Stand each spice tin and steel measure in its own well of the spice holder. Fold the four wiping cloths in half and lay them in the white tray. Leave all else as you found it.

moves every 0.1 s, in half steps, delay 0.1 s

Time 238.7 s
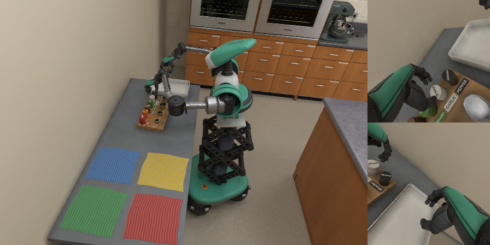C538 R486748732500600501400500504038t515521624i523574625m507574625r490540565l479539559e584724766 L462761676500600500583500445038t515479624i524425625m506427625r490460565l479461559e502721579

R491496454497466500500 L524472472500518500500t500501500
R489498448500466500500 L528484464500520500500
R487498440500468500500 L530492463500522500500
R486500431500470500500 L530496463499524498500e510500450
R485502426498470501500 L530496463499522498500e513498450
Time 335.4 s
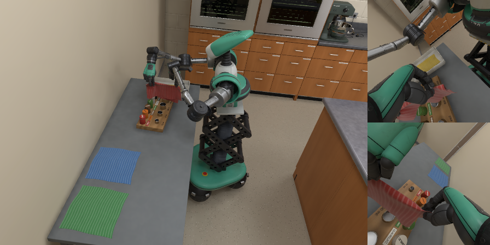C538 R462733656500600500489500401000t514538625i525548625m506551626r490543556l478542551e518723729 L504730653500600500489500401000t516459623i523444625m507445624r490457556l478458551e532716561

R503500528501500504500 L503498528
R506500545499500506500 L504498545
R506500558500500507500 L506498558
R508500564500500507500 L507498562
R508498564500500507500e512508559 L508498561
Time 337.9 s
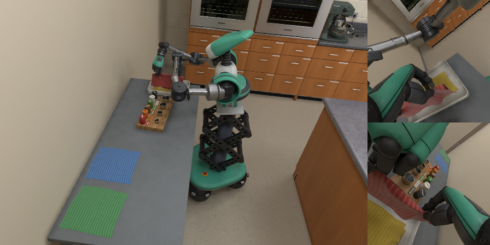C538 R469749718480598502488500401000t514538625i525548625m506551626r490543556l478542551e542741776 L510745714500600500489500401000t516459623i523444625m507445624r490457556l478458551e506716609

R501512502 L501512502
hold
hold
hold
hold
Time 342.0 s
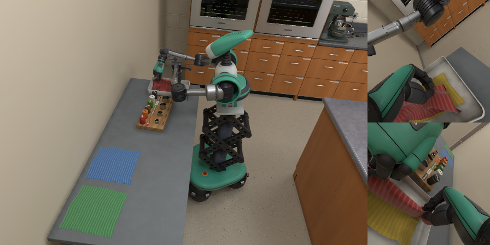C538 R469767734479598503489500401000t514538625i525548625m506551626r490543556l478542551e553746782 L510768730500600500489500401000t516459623i523444625m507445624r490457556l478458551e507726622

R503516520 L503516520
R503518520 L502518519
R502518519 L502518516
R502518516 L504518515
R502514513 L502514513
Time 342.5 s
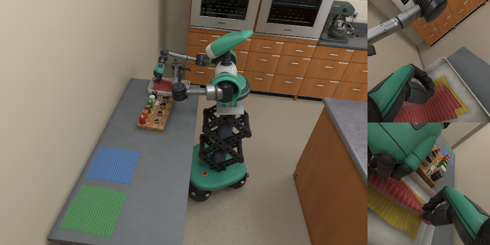C538 R469772740479598502489500401000t514538625i525548625m506551626r490543556l478542551e556747784 L511773735500600500489500401000t516459623i523444625m507445624r490457556l478458551e507728627

R502510509 L502510509
R502508506 L500508507
hold
hold
R500498500
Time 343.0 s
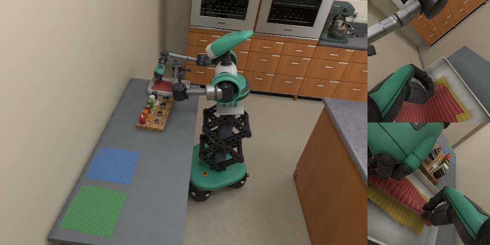C538 R470775742479598502489500401000t514538625i525548625m506551626r490543556l478542551e557747784 L511776738500600500489500401000t516459623i523444625m507445624r490457556l478458551e508729630

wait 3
R501500504500502500500 L500502500
R500502507 L501504502500502500500
R501504512500504500500 L501506502500504500500
R502506513500504500500 L501506504500506500500
R502506516500506500500 L501506504
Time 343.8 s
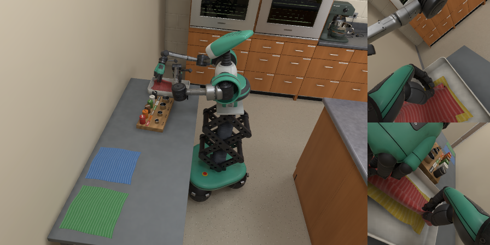C538 R470776743479598503487500401000t514538625i525548625m506551626r490543556l478542551e558747785 L511776738500600500488500401000t516459623i523444625m507445624r490457556l478458551e508730630

R502506516 L501508504500504500500
R504508515500504500500 L501510504500504500500
R504510515500504500500 L499510506500506500500
R502512513500504500500 L500510507
R501512512500504500500 L500512507500504500500
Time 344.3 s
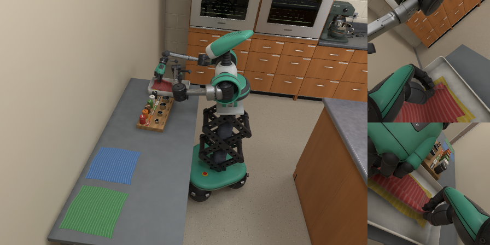C538 R470778747479598504483500401000t514538625i525548625m506551626r490543556l478542551e561747786 L511779739500600500483500401000t516459623i523444625m507445624r490457556l478458551e509731632

R502512509500504500500 L502512506
R502510509500504500500 L499510506500502500500
R502506506 L501506504500502500500
R501504504 L501504504
hold
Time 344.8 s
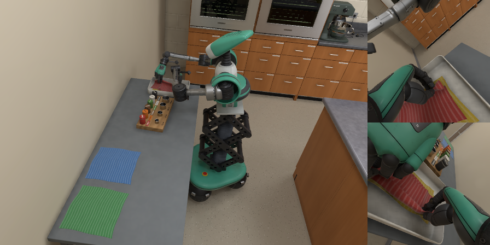C538 R471781750480598504480500402000t514538625i525548625m506551626r490543556l478542551e562748787 L511782741500600500480500402000t516459623i523444625m507445624r490457556l478458551e510733634

L500500500
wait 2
Rt502513495i497495498m499495497r500500501l500500501 Lt500494498i499504499m499503499
Rt502504498i499504501m500503499r500499502l500500503 L501498502t499502500i500498500m499497500r500501504l500500502
R501498502t501494499i499514501m500512500r500499505l501498506 L500498503t499510501i500492500m500491501r500502508l501503505
Rt501490499m500515500r500498505 L501498504t499513501i501489500m500489501r500501506l501503507
Rt501489500i500515499l500499503 L501498504
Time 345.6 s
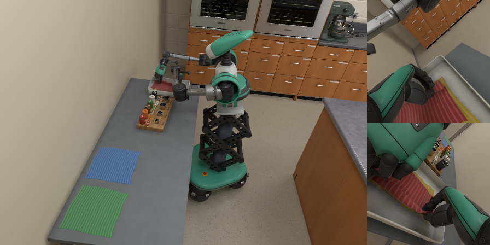C538 R471781750480598504480500402001t515538624i524553626m506555625r490542558l478541554e563748787 L511782741500600500480500402005t516462624i523442625m506442624r490459560l478459553e510733634

R500498500t500494500i500508499r500500502l500500502 L501498504r500500502l500500504
Rr500500502 Lr500500502l500500502
R500498500r500500502l500500502 L501498502
Rr500500502 Lr500501501
Rr500500502l501500501 Lr500501501
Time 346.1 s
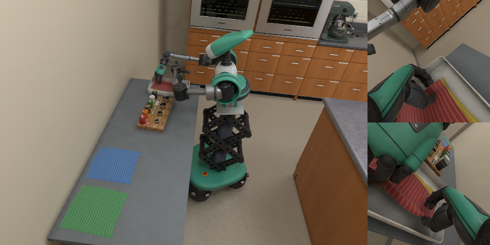C538 R471781751480598504480500402024t515527624i524566625m506566625r490541564l478540558e563748787 L511781742500600500480500402024t515473624i524433625m506434625r490459565l478461560e510733635

Rl501499501
Rr500499501
R500498500r500499501
R501492502 L500494500500502500500e498492501
R502486506 L500490503e498488504
R502480509 L502482506
R501474512 L503478508
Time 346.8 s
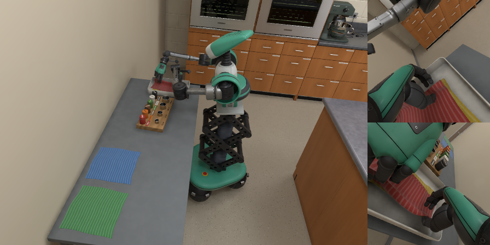C538 R471779751480598504480500402024t515527624i524566625m506566625r490540566l479539560e563747787 L511780743500600500479500402024t515473624i524433625m506434625r490460566l478461560e510732636

R501470512502500499500 L502474509
R501470512 L502472509
R502472509 L502472506e498480507
R501472504499498496500 L504472502500498500500e496472501
R502474496500496493500 L503470498500496500500e494466492
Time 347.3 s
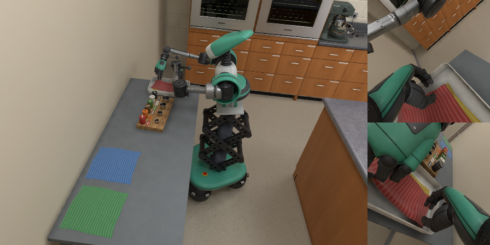C538 R471771754480598505480501402024t515527624i524566625m506566625r490540566l479539560e562745788 L512773745500600500480500402024t515473624i524433625m506434625r490460566l478461560e510728638

R502474489498494491500 L503470490500494500500e493470488
R500476487497494490500 L503470488500494500500e494478485
R500474487499494488500 L506470488500494500500e495482486
R502474486499494488500 L506470491500494500500e496484488
R502474486497494490500 L504470489500494500500e496484488
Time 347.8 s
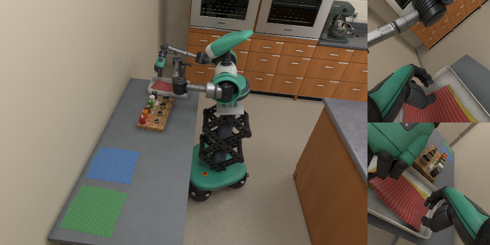C538 R472765751489599502485501401024t515527624i524566625m506566625r490540566l479539560e556743786 L513765742500600500485500401024t515473624i524433625m506434625r490460566l478461560e508721635

R501476484498496491500 L505474486500496500500e496484485
R501476482501496494500 L502476486500496500500
R500476480500498497500 L501476484
R500480477 L502478483
R500480477 L500478483
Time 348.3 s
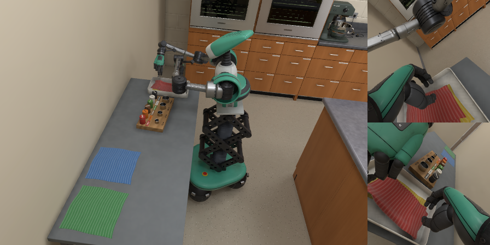C538 R472759747495600501489501401024t515527624i524566625m506566625r490540566l479539560e550740783 L513759739500600500488500401024t515473624i524433625m506434625r490460566l478461560e507717631

R499480476 L500478483
R499478476 L498480481
R499478476 L498480481
R500482480 L501482484
R500484483 L500484487
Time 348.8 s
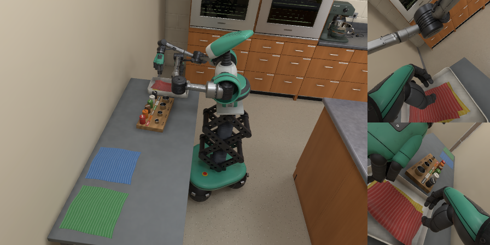C538 R472753740495600501489501401024t515527624i524566625m506566625r490540566l479539560e547740782 L513753734500600500488500401024t515473624i524433625m506434625r490460566l478461560e506715627

R500488487 L500488490
R500492490 L500492493
R499496496 L499494496
hold
hold
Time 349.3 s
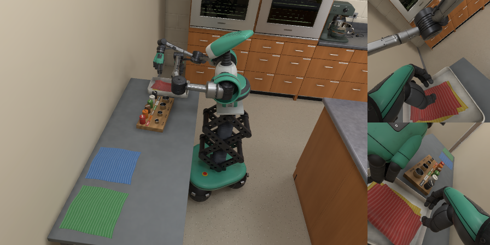C538 R472751738495600501489501401024t515527624i524566625m506566625r490540566l479539560e546739780 L513751732500600500488500401024t515473624i524433625m506434625r490460566l478461560e506714625

hold
R500498497t500494500i500507500m500506500 L498500481t500506500i500494500m500494500
R500498493t500488500i500512500m500512500 L493500458t500512500i500489500m500488500
R500498487t500484500i500516500m500516500 L487498430501500502500t500516500i500485500m500484500
R500498483t500483500i500517500m500517500 L486498411t500517500i500483500m500483500e504502412
R500496483497500500500 L485498404501500502500t500512500e509500406
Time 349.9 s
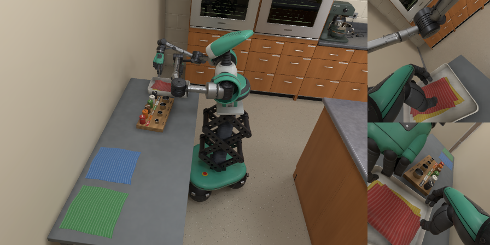C538 R472751737495600501489501401046t515516624i524578625m506578625r490540566l479539560e545739780 L511751724499600501488500401046t515483624i524423625m506422625r490460566l478461560e506715616

R500496483 L484496402
R498498484 L484498402498500501500
R498496484 L483496403500500503500
R500496483 L479498408
R500496480498500501500 L473498413e535504426
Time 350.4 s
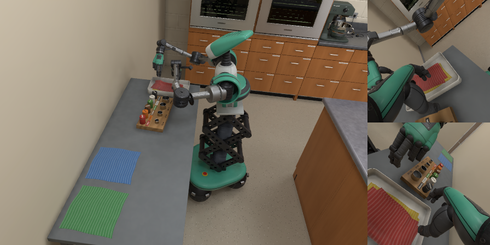C538 R471750732495600500489499401069t515505624i524589625m506589625r490540566l479539560e544740779 L506750698497600502489501401070t515495624i524411625m506411625r490460566l478461560e511717591

R499498478 L460500420498500501500e534500439
R498498477 L449498428
R497498472 L437498440
R497500470 L428502447
R495500466 L420500453500500500500
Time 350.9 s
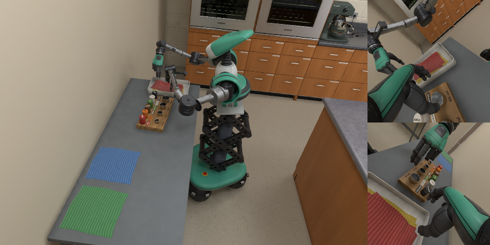C538 R471750726495600499489499401069t515505624i524589625m506589625r490540566l479539560e542740776 L495750678496600502489501401070t515496624i524411625m506411625r490460566l478461560e519719576

R496500465 L413500457
R496498465 L411500461
R496498465 L414500462e488494517
R497500470 L424500465
R498500474 L433498470
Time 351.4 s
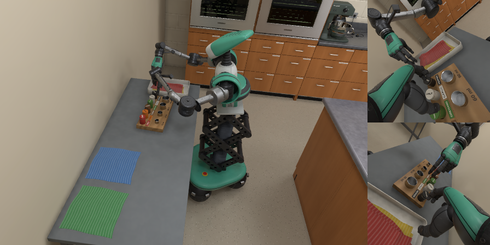C538 R470750717495600499489499401069t515505624i524589625m506589625r490540566l479539560e538740772 L472750667497600502488502401070t515496624i524411625m506411625r490460566l478461560e518720578

R498498481 L452498479
R499498486 L466500485
L482500493
hold
hold
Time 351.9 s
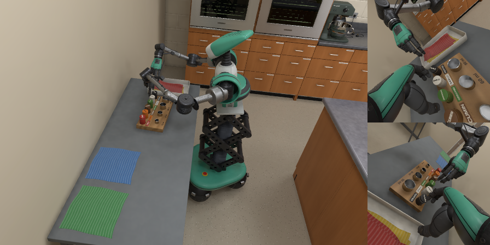C538 R469750712495600499489499401070t515505624i524589625m506589625r490540566l479539560e537741770 L460750662496600502488502401070t515496624i524411625m506411625r490460566l478461560e515719582

L502498499
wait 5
B500501500
B500506500
B500513500
B500520500
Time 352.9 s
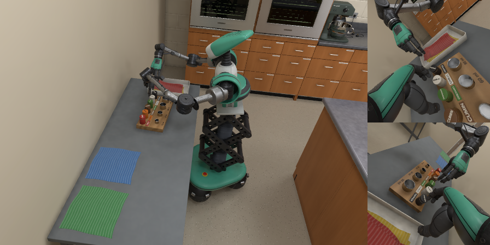C538 R469750712495600499489498401070t515505624i524589625m506589625r490540566l479539560e537741769 L459750661496600502489501401070t515496624i524411625m506411625r490460566l478461560e515719581

B500527499
B500533499
B500539499
B500544500
B500549500
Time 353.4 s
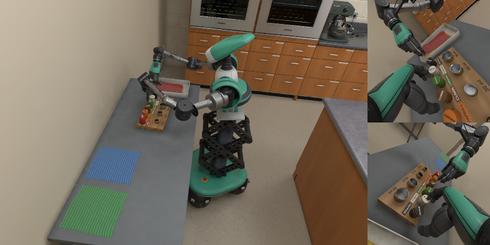C538 R467750695495600499488498401070t515505624i524589625m506589625r490540566l479539560e535741754 L458750644496600502488501401070t515496624i524411625m506411625r490460566l478461560e513719566

B501553499
B501557499
B500561499
B500564499
L502498496 B500565499
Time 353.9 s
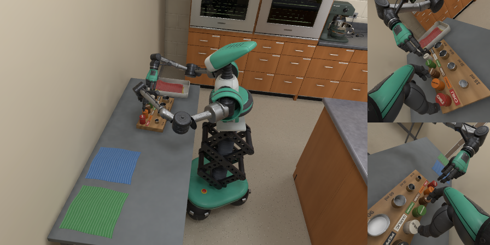C538 R464750665495600499488498401070t515505624i524589625m506589625r490540566l479539560e532741726 L454750614496600502488501401070t515496624i524411625m506411625r490460566l478461560e510719537

B500566499
B500567499
B501567499
B501566500
B500565500
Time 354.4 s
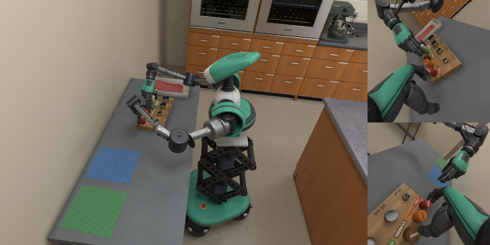C538 R460750630495600499488499401070t515505624i524589625m506589625r490540566l479539560e528741691 L450750579496600502488501401070t515496624i524411625m506411625r490460566l478461560e505719502

B500562499
B500559499
B500555499
B500551499
B501546499
